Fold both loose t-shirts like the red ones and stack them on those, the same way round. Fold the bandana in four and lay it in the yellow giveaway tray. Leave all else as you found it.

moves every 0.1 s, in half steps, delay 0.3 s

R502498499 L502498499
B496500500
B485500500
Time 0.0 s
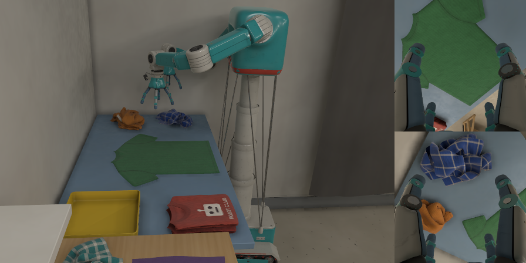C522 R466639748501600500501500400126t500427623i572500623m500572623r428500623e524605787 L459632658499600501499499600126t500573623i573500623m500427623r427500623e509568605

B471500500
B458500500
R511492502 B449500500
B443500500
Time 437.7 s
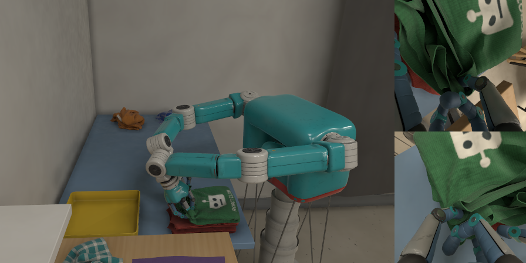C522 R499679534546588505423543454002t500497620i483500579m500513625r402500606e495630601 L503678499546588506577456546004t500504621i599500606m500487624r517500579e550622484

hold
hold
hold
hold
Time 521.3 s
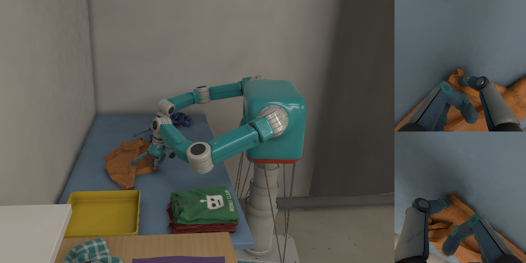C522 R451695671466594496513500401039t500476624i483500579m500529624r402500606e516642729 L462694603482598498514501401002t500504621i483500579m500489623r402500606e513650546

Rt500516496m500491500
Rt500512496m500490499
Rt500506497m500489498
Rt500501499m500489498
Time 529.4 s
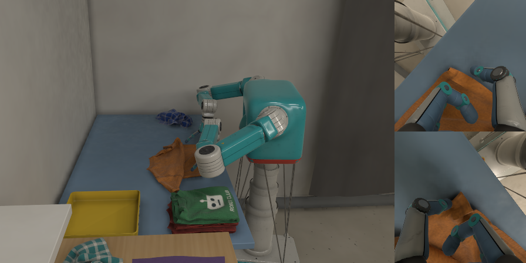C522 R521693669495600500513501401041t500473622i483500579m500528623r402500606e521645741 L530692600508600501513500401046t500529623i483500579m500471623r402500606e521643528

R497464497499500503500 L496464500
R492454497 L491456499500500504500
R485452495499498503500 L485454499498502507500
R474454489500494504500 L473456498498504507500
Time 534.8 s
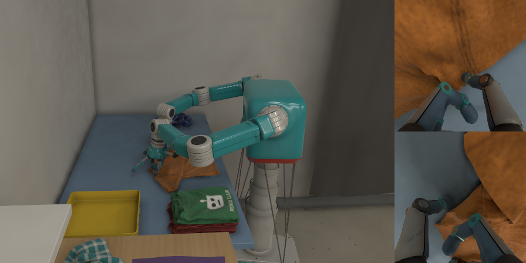C522 R465694643489599490570500429042t500472623i483500579m500528623r402500606e514638706 L463694595488599494545500410015t500509623i483500579m500481624r402500606e512640540

Lm500511496
Lt500496497m500511496
Lt500495496
Rt500509500m500492500
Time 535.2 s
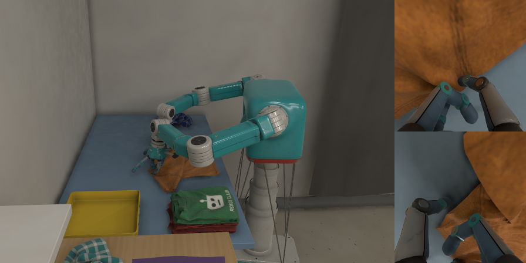C522 R465694643489599490570500429042t500472623i483500579m500528623r402500606e514638706 L463694595488599494545500410003t500504622i483500579m500488623r402500606e512640540

Rt500510502m500493501
Rt500511501m500493501
Rt500514499m500492501
Rt500516496m500491499
Rt500513496m500490498
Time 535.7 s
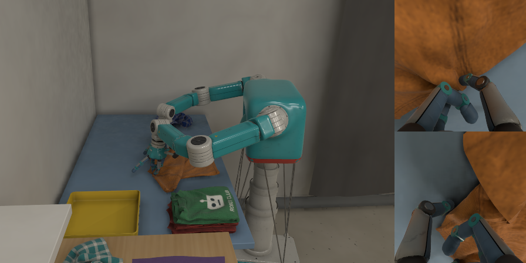C522 R465694643489599490570500429029t500480625i483500579m500522624r402500606e514637706 L463694595488599494545500410002t500506622i483500579m500490623r402500606e512640540

Rm500489496
Rm500489496
Rt500502498m500489496
Rt500504497
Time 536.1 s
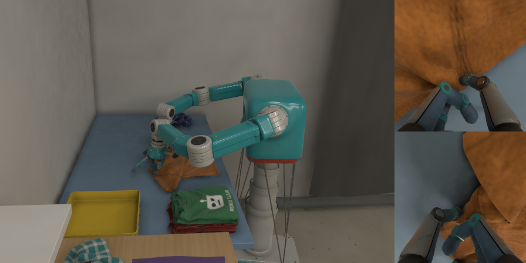C522 R465694643489599490570500429001t500497621i483500579m500512623r402500606e514637706 L463694595488599494545500410002t500506622i483500579m500490623r402500606e512640540

hold
Rt500505496
hold
hold
Rt500505497
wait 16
R498484501501502502500 L500486500
R492468501500504506500 L497472499501500502500
R486456501499504509500 L496460500501502504500
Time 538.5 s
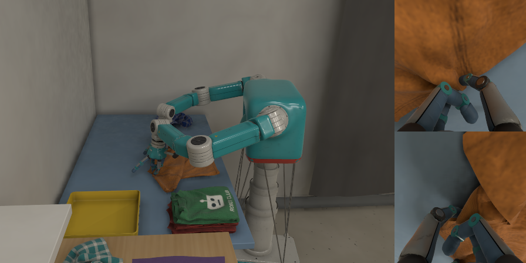C522 R465694643489599490570500429000t500495621i483500579m500508623r402500606e514637706 L463694595488599494545500410002t500506622i483500579m500490623r402500606e512640540

R482454503499504509500 L493454498500504504500
R475456501498506511500 L486456497500504506500
R470462499497508514500 L481460496500504506500
R462466496495510515500 L474464495501506508500
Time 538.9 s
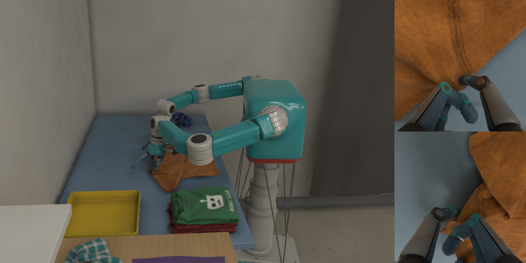C522 R463688643485598490568503427000t500495621i483500579m500508623r402500606e513635707 L463688595487599494544501410002t500506622i483500579m500491623r402500606e512638539

R457472493495510515500 L469470493499506509500
R452478493494510517500 L464476490500506511500
R450482494492512518500 L460478490500506511500
R448486494489512517500 L457482489500506511500
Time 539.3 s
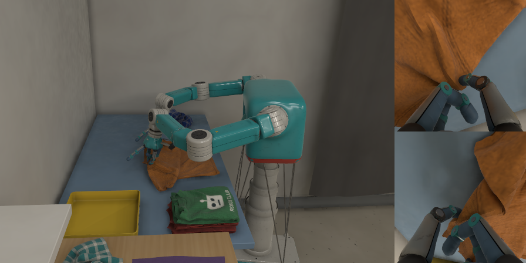C522 R455680643474596489563508422000t500495621i483500579m500508623r402500606e513631706 L458680594481598495540503408002t500506622i483500579m500491623r402500606e511634539

R450490494491510516500 L458486491500508511500
R457494493492508514500 L462492491499506509500
R466494494492506512500 L469494493499504509500
R480494497495504508500 L483496496
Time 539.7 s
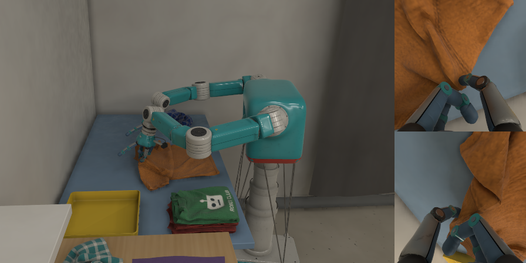C522 R442677641460591486554510417000t500495621i483500579m500508623r402500606e513629701 L447677591473596496535506406002t500506622i483500579m500490623r402500606e510631541

hold
L502498499
R503498501
R503498501
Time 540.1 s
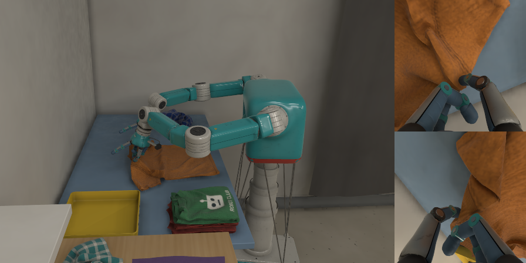C522 R437677640455588484551510415000t500495621i483500579m500508623r402500606e514629698 L442676590469595496533507406002t500506622i483500579m500490623r402500606e510631542

hold
L502496499
hold
B502500500
B511500500
B524500500
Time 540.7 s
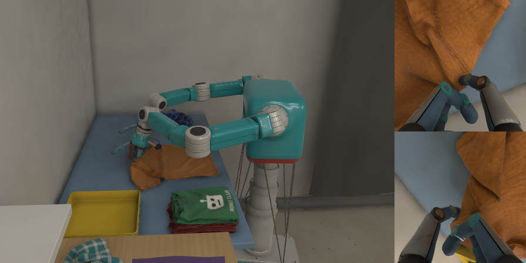C522 R437677640454588484551510415000t500495621i483500579m500508623r402500606e514629699 L442676590469595496533507406002t500506622i483500579m500490623r402500606e510631542

B533500500
B532500500
B520500500
R508492499500500500500
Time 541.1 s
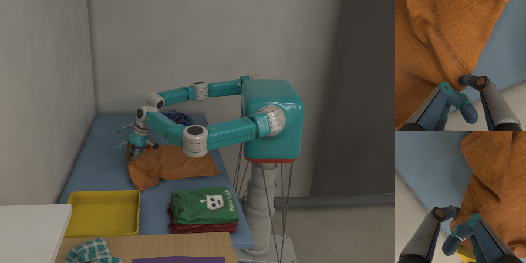C522 R430677641454587484551511415000t500495621i483500579m500508623r402500606e505629699 L435676591469595496533507406002t500506622i483500579m500490623r402500606e501631542

hold
hold
hold
hold
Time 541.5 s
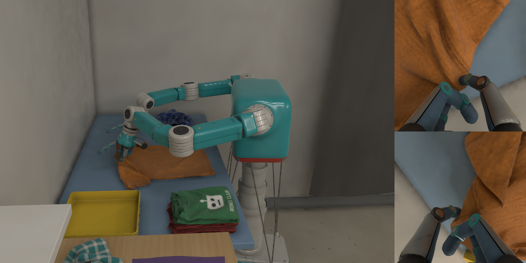C522 R423677641455588484551510415000t500495621i483500579m500508623r402500606e500629699 L429676591469595496533507406002t500506622i483500579m500490623r402500606e496631542

hold
hold
hold
hold
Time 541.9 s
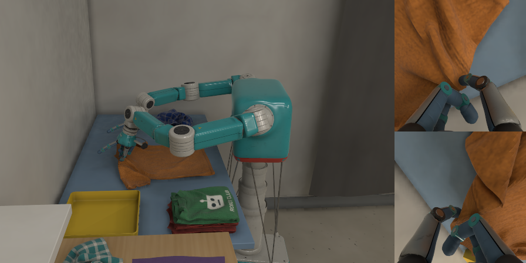C522 R423677641455588484551510415000t500495621i483500579m500508623r402500606e500629699 L428676591469595496533507406002t500506622i483500579m500490623r402500606e496631543

hold
hold
hold
R500498500 L500498500
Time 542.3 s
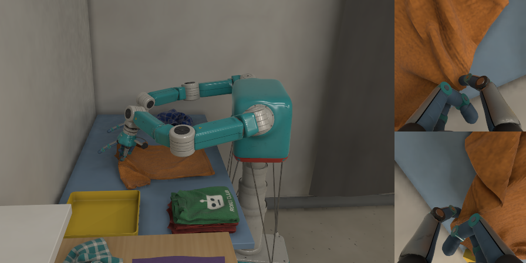C522 R423677641455588484551510415000t500495621i483500579m500508623r402500606e500629699 L428676591469595496533507406002t500506622i483500579m500490623r402500606e496631543

R498506501 L497506499
R494514500499500503500 L495516498499500503500
R489524500500502504500 L492524497500500504500
R487528501500502504500 L490528497498500505500
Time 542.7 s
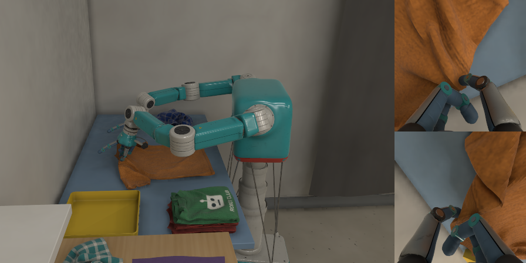C522 R422677641455588484551510415000t500495621i483500579m500508623r402500606e500630699 L428676591469595496533507406002t500506622i483500579m500490623r402500606e496631543

R489534500500502504500 L490534497
R488536502498502505500 L490536497500500504500
R490534502 L493534498
R494532500499502503500 L495530498
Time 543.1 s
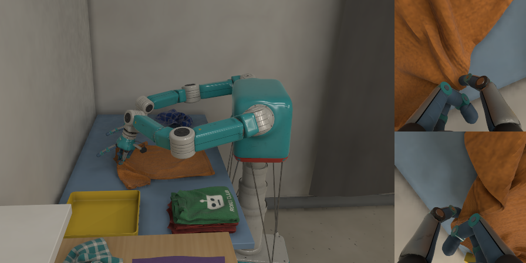C522 R420683641453587484550511414000t500495621i483500579m500508623r402500606e501633696 L426682591467594495533507406002t500506622i483500579m500490623r402500606e496635544

R496526501 L497528499499500503500
R496520501 L499522498
R498510501500502500500 L499510498
hold
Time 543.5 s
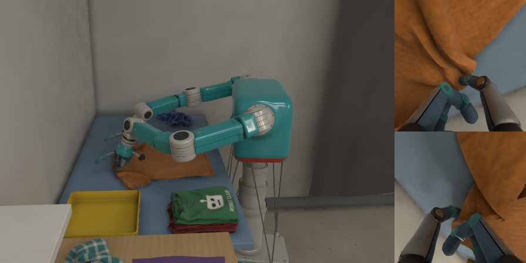C522 R418690641451585483549511413000t500495621i483500579m500508623r402500606e502636693 L424689590465594495533507406002t500506622i483500579m500490623r402500606e496638544

hold
hold
hold
Lt500506500m500494500
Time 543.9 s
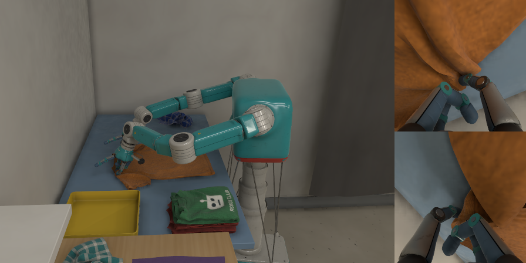C522 R417694642450585484548511413000t500495621i483500579m500508623r402500606e503637690 L423693590464593495533507406002t500506622i483500579m500490623r402500606e496640545

Lt500512502m500493500
Lt500512502m500493500
Lt500512501m500493500
Lt500512500m500493499
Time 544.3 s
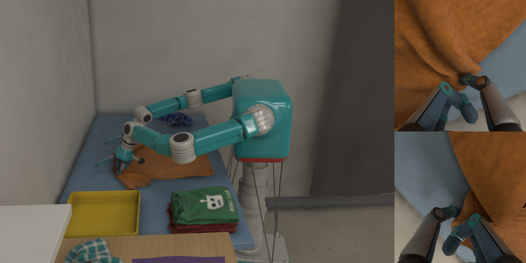C522 R417694642450585484548511413000t500495621i483500579m500508623r402500606e503637690 L423693590464593495533507406007t500509622i483500579m500489623r402500606e496640545

Lt500512499m500492499
Lt500507498m500491500
Lt500501498m500489501
Lt500500499
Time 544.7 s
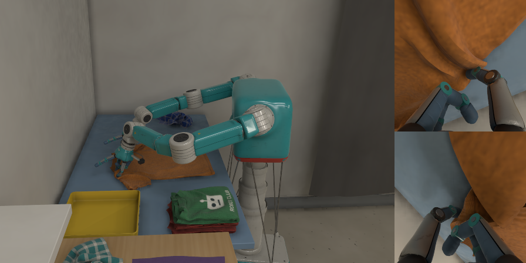C522 R417694642450585484548511413000t500495621i483500579m500508623r402500606e503637690 L423693590464593495533507406031t500525623i483500579m500480622r402500606e496640545

Lt500503501
hold
hold
hold
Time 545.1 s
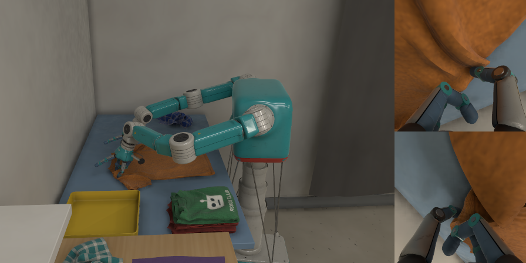C522 R417694642450585484548511413000t500495621i483500579m500508623r402500606e503637690 L423693590464593495533507406044t500528621i483500579m500471623r402500606e496640545

hold
Rt500494500m500507500
Rt500488502
Rt500488502
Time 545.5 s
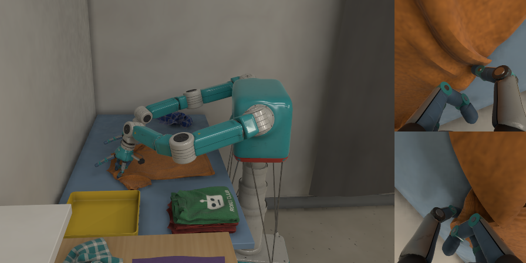C522 R417694642450585484548511413000t500495621i483500579m500508623r402500606e503637690 L423693590464593495533507406049t500531623i483500579m500469623r402500606e496640545

Rt500488501m500507500
Rt500488500m500508500
Rt500488499m500508500
Rt500493499m500510501
